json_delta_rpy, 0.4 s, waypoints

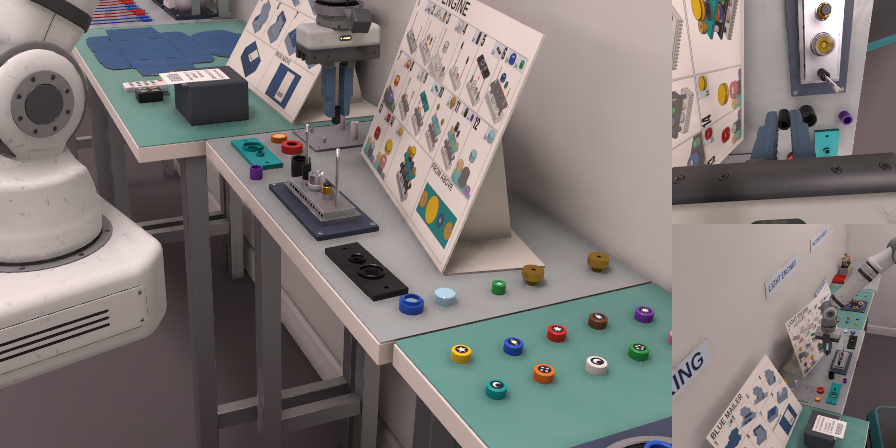R 543 84 121, 1 1 -100, -97 25 -1, 12. Base. Camera -191 -827 481, 57 70 -42, 78 -62 2

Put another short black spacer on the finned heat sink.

{"arm": {"position": {"x": -86.3, "y": -113.0, "z": 22.0}, "rotation": {"roll": -0.6, "pitch": 0.4, "yaw": 0.0}, "grip": 0.09}, "base": {"forward": -0.1, "left": 0.0, "turn_left": 0.0}}
